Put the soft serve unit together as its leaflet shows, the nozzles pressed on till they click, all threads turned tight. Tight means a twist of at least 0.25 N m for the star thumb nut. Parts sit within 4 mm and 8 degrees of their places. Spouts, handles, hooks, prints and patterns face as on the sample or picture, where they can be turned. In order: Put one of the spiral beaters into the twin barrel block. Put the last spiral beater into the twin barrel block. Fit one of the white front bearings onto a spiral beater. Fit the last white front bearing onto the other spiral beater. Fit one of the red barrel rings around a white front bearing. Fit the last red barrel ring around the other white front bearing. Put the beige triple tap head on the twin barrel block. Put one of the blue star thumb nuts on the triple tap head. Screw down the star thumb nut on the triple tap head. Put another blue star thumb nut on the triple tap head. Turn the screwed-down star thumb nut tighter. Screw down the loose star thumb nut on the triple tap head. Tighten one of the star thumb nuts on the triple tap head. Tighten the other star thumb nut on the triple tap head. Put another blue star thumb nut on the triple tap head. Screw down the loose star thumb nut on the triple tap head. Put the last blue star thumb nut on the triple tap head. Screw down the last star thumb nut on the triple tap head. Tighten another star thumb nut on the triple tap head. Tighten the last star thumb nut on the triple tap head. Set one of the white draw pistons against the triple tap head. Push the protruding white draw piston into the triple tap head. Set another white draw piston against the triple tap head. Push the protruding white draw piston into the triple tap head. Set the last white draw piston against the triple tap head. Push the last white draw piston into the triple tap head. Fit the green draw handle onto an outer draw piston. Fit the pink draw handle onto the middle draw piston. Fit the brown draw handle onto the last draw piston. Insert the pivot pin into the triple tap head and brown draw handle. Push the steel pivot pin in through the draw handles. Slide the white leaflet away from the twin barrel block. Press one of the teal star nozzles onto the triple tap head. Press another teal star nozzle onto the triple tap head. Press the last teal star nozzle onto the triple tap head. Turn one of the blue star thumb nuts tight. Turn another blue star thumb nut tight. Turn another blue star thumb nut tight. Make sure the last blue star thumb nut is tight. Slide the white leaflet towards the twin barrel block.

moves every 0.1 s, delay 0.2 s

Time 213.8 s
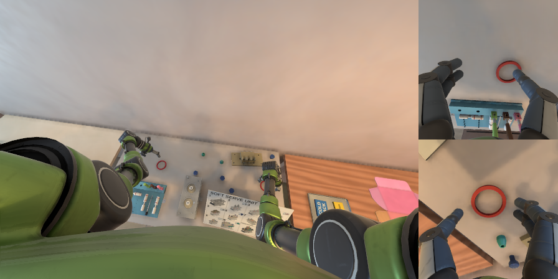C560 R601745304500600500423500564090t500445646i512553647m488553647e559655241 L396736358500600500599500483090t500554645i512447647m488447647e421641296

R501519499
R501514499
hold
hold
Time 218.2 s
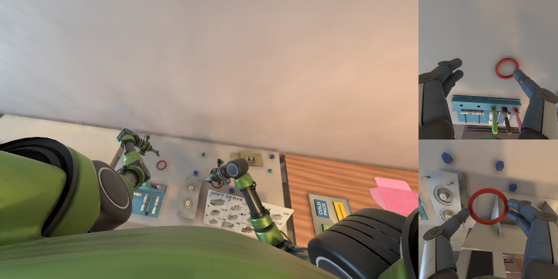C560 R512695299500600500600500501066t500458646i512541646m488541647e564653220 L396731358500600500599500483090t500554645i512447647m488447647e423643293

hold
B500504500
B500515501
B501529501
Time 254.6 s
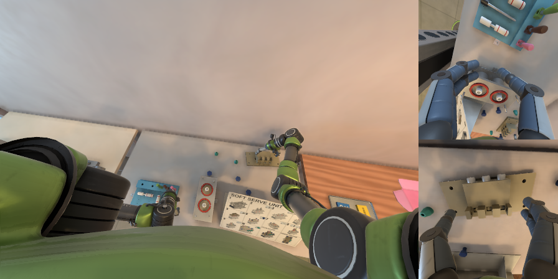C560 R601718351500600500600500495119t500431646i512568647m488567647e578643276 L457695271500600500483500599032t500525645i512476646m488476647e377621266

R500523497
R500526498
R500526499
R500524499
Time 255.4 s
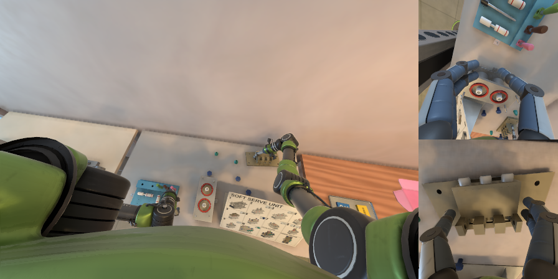C560 R600732350500600500600500496119t500431646i512568647m488567647e581640280 L457695271500600500483500599032t500525645i512476646m488476647e377621266

R500500499t500503500i500497500m500496500
Rt500511500i500489500m500488500
Ri500489500
Rt500510500i500489500m500489500
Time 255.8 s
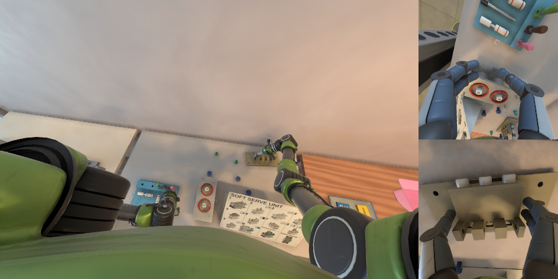C560 R600734350500600500600500496118t500432646i512567647m488567647e581639281 L457695271500600500483500599032t500525645i512476646m488476647e377621266

Rt500510499i500489499m500495500
Rt500505501i500496501m500496501
Rt500520501i500486501m500484501
Rt500535499i500475501m500473500
Rt500539497i500470500m500469499
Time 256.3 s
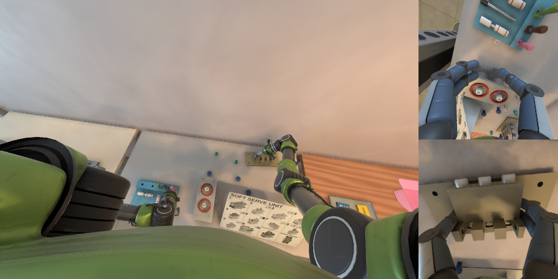C560 R600734350501600500600499496097t500442646i512557647m488556647e581639281 L457695271500600500483500599032t500525645i512476646m488476647e377621266

Rt500540495i500468498m500467498
Rm500466498
Ri500467498
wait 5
R500498499
hold
hold
hold
R499491499501499500500 L498500499501496500500t500508500i500492500m500492500
R499484498502497500500 L495501501501491500500
R497477496505493499500 L490501505501482500500
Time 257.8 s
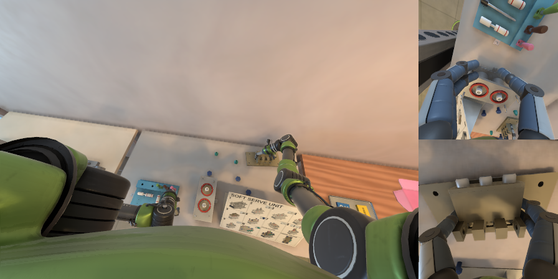C560 R600734350501600500600499496094t500445646i512556647m488556647e581640281 L457695271500600500483500599032t500525645i512476646m488476647e377621266

R495474493508488498500 L485501509500474500500
R492474490510484497500 L482500511500469500500
R491476488511482496500 L480498512501466500500t500501500
R490481488510482496500 L480497512501466500500
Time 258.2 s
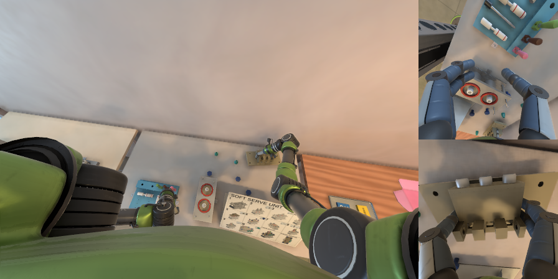C560 R599727349502600506600498505094t500445646i512556647m488556647e578643275 L454696273500600500464500593047t500533645i512468646m488468647e376622254

R490486489509482496500 L480496514501465500500
R490489489509482495500 L479497515501465500500
R489490489509482495500 L477497517501465501500
R488490488508481494500 L475498517500464500500
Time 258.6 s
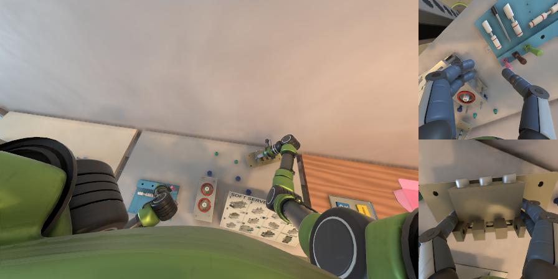C559 R596721347504598518597492524095t500445646i512556647m488556647e573648267 L448695278500600500432500573048t500533645i512468646m488468647e390623216

R487490487508480494500 L473500517500464500500
R486491486508479493500 L473501517500465500500
R485491485508478493500 L476502515500470500500
R485492486507478492500 L482501511500478500500
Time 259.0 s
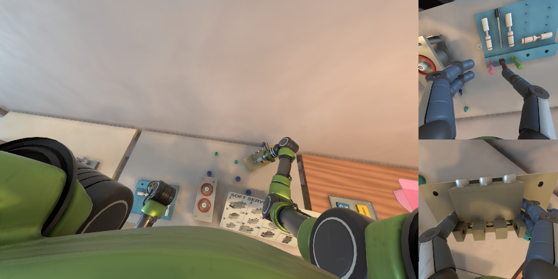C559 R592719343505596528589483543095t500445646i512556647m488556647e568651259 L440695284500600500409500541048t500533645i512468646m488468647e420629197

R485492486507477491500 L488501506500486500500
R485492486506477491500
R485492486506477490500
R486492487505478490500
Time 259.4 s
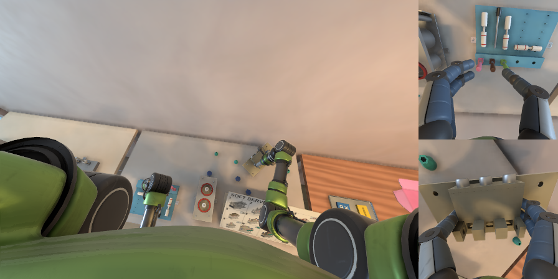C560 R588716339506593537573471561095t500445646i512556647m488556647e563653251 L435695287500600500402500518048t500533645i512468646m488468647e439635198

R486492488504478490500
R486492488504478490500
R486492488503477489500
R486492489503477489500
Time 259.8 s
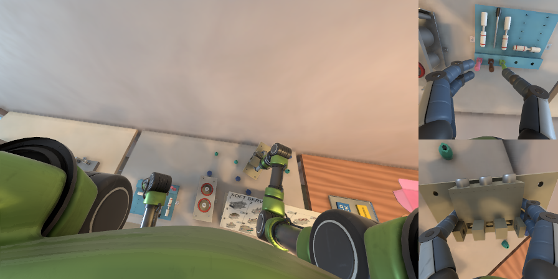C559 R583714336506590544552460575095t500445646i512556647m488556647e560655245 L435695287500600500401500517048t500533645i512468646m488468647e440636199

R485492489502478489500
R485492490502478489500
R485492490501478489500
R485491491501477488500
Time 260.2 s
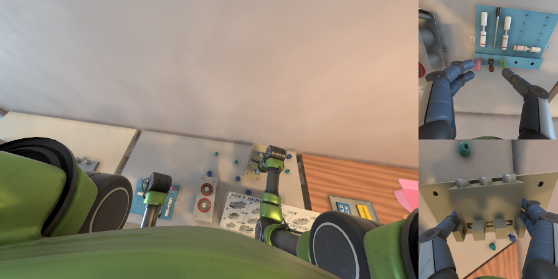C559 R579712332505588547527453584095t500444645i512556647m488556647e557655239 L434695287500600500401500517048t500533645i512468646m488468647e440636199

R485491491501477488500
R485491491500478488500
R485491492500478489500
R484491492499478489500
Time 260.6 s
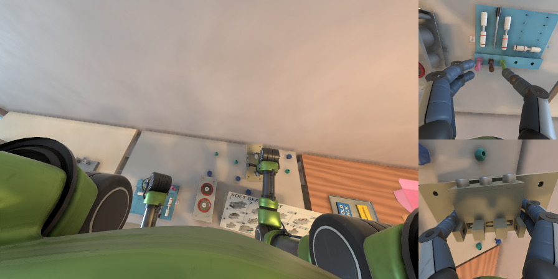C559 R574709330504587549498451587095t500444645i512556647m488556647e556655234 L435695287500600500401500517048t500533645i512468646m488468647e440636199

R484490493499477489500
R483490493498477489500
R483490493498477489500
R482490493498478489500
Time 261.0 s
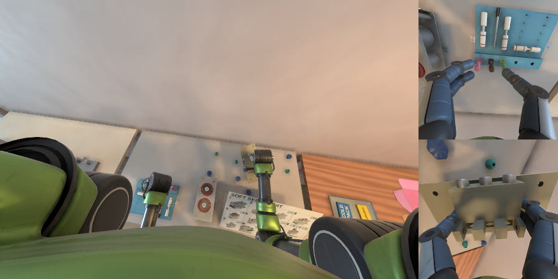C559 R569707328503587549471454584095t500444645i512556647m488556647e556655230 L435695287500600500401500517048t500533645i512468646m488468647e440636199

R482490493498478490500
R481490494497478490500
R481489494497477490500
R480490494497477490500
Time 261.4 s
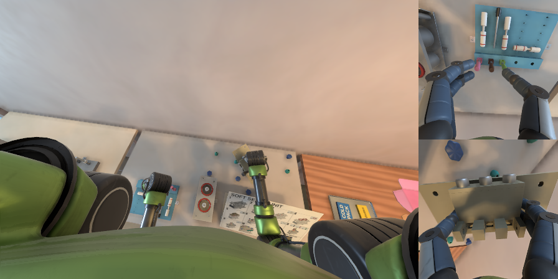C559 R563704326501588547445461574095t500444645i512556647m488556647e557655227 L435695287500600500401500517048t500533645i512468646m488468647e440636199

R479490494497477491500 L500500500
R479490495497477491500
R478489494496477491500
R477490494496476491500
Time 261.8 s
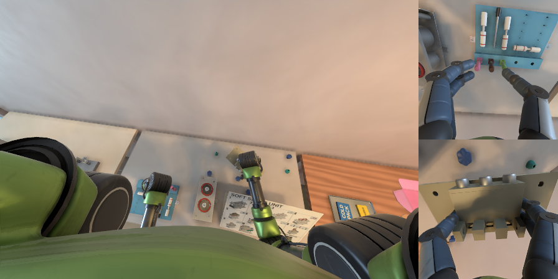C559 R557701324499590544425470559095t500444645i512556647m488556647e558654226 L435695287500600500401500517048t500533645i512468646m488468647e440636199

R476490494496476492500
R475490494496476492500
R475490494496477493500
R474490494496477493500
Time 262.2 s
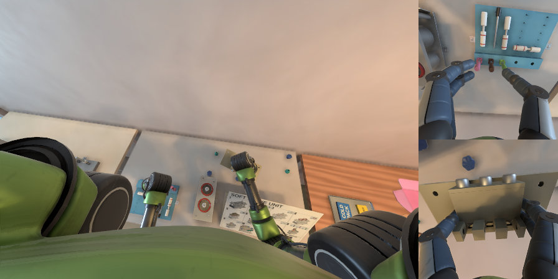C559 R549698322497592539409481537095t500445645i512556647m488556647e560654225 L435695288500600500401500517048t500533645i512468646m488468647e440636199

R473491493496476493500
R472491493496476493500
R471491493496476494500
R471491493496476494500
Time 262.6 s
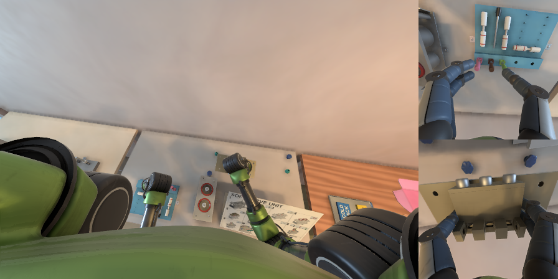C559 R541696320495594533401490513095t500445645i512556647m488556647e561654226 L435695288500600500401500517048t500533645i512468646m488468647e440636199

R470492492496476495500
R469493491496476495500
R469494491496476495500
R468495490496475495500
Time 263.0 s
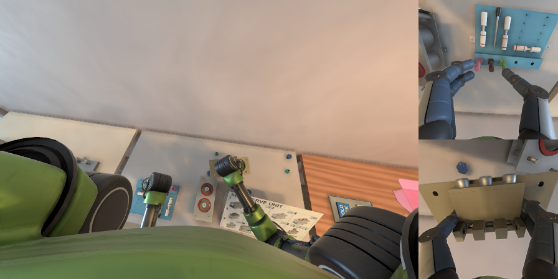C559 R531693318493596527401497487095t500445645i512556647m488556647e561655228 L435695288500600500401500517048t500533645i512468646m488468647e440636199

R468496490496475495500
R468496489496475496500
R468497489496476496500
R468498488497476496500
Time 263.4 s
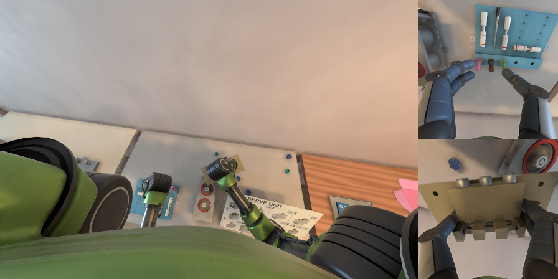C559 R521692315492598521408501460095t500445645i512556647m488556647e561655230 L435695288500600500401500517048t500533645i512468646m488468647e440636199

R469499487497476496500
R469500486497475496500
R471501486497475496500
R472503486496475496500
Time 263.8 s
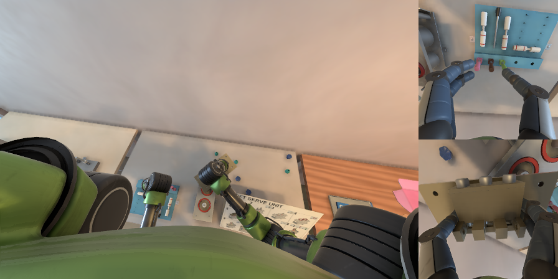C559 R511692312492599515422503437095t500445645i512556647m488556647e561655232 L435695288500600500401500517048t500533645i512468646m488468647e441636199

R474504485496475496500
R476505485496476496500
R479507484497476496500
R482508484497476496500
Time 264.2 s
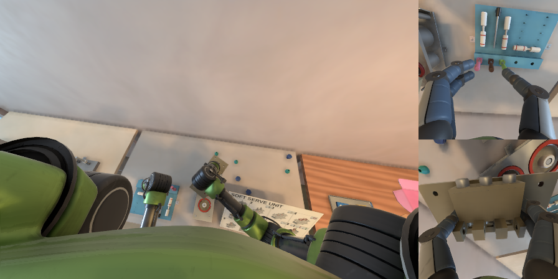C559 R502693307494599508443504418095t500445645i512556647m488556647e560655234 L435695288500600500401500517048t500533645i512468646m488468647e441636199

R486510484497476496500
R490510484496477496500
R494510486496481497500
R497508488497486498500
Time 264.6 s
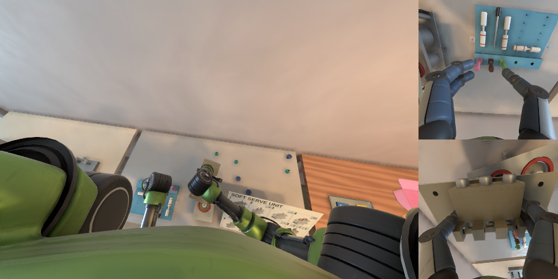C559 R496696302498600504467503406095t500445645i512556647m488556647e560655234 L435695288500600500401500517048t500533645i512468646m488468647e441636199

R499506492
R500503495499496500500m500467497
R500501498500498500500
hold
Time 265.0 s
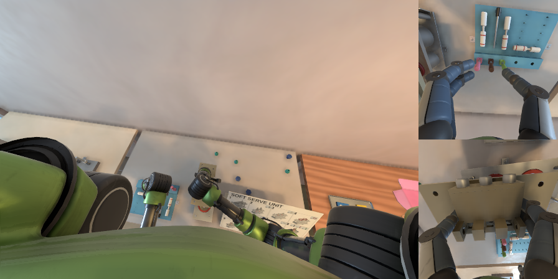C559 R494699299500600500482500402095t500445645i512556647m488556647e562655233 L435695288500600500401500517048t500533645i512468646m488468647e441636199

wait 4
R501500500 L501500501
hold
hold
hold
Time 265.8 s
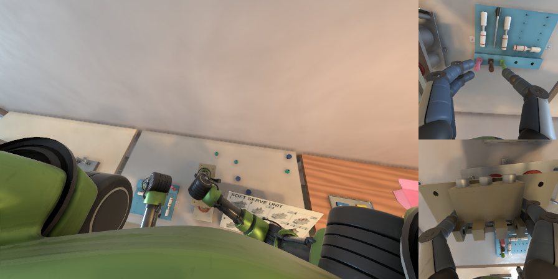C559 R494699298500600500483500401095t500445645i512556647m488556647e562655233 L435695288500600500401500517048t500533645i512468646m488468647e441636199

hold
hold
R501499500499500500500
hold
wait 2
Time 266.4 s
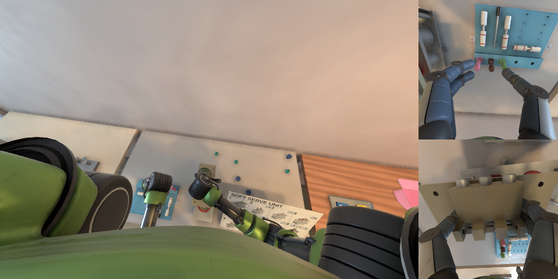C559 R495700298500600500483500401095t500445645i512556647m488556647e562655232 L435695288500600500401500517048t500533645i512468646m488468647e440636199

hold
hold
R501499492
R501499484
R503500472500500499500
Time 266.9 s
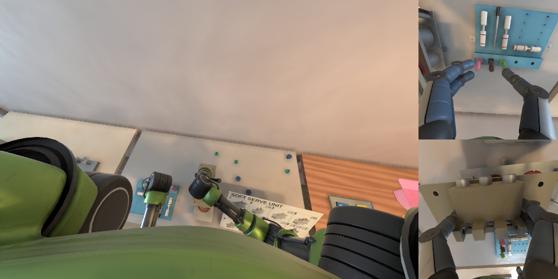C559 R495700298500600499483499401095t500445645i512556647m488556647e562655233 L435695288500600500401500517048t500533645i512468646m488468647e440636199

R503501465 L501499499
R504502464
R503502468
R503504476
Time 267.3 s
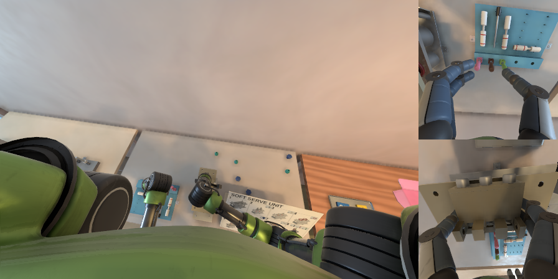C559 R495700290501600500483500401095t500445645i512556647m488556646e566654231 L435695288500600500401500517048t500533645i512468646m488468647e440636199

R502507484
R501511492499500500500
R500514496
R500517499
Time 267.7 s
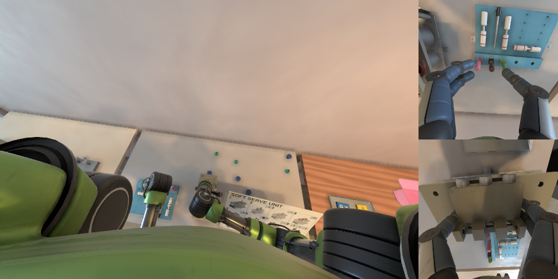C559 R496702283501600500483500401095t500445645i512556647m488556646e570654230 L435695288500600500401500517048t500533645i512468646m488468647e440636200

R500518499
R501516499
R500513499
R501508499
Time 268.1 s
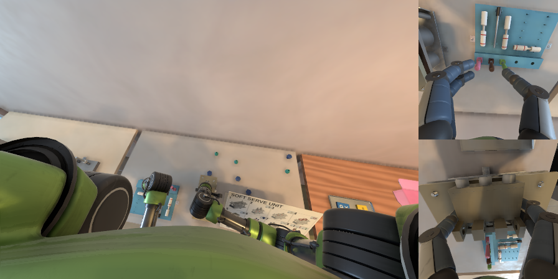C559 R496708282501600499483499401095t500444645i512556647m488556646e571654230 L435695288500600500401500517048t500533645i512468646m488468647e440636199

hold
hold
hold
hold
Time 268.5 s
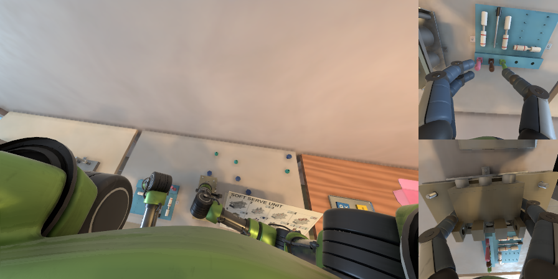C559 R496710282500600499483499401095t500444645i512556647m488556646e571654230 L435695288500600500401500517048t500533645i512468646m488468647e440636200

R500499500
hold
hold
hold
hold
Rt500540496i500469498m500468498
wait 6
Rt500533498i500475499m500474499
Rt500512501i500490501m500490501
Rt500499500i500501500m500501500
Rt500498500i500502500m500502500
Rt500497500i500503500m500503500
Rt500497500i500504500m500504500
Rt500491500i500508500m500508500
Rt500493500i500505500m500506500
hold
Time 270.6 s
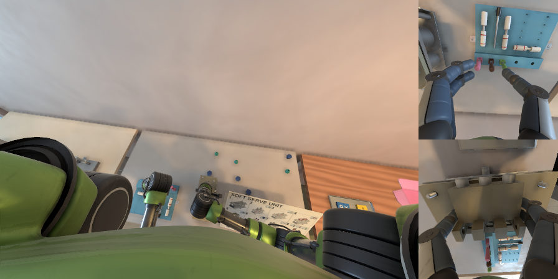C559 R496709282501600499483499401102t500440645i512560647m488559646e571654230 L435695288500600500401500517048t500533645i512468646m488468647e440636200

Rt500499500
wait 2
R501494499
R501486499
R500474499
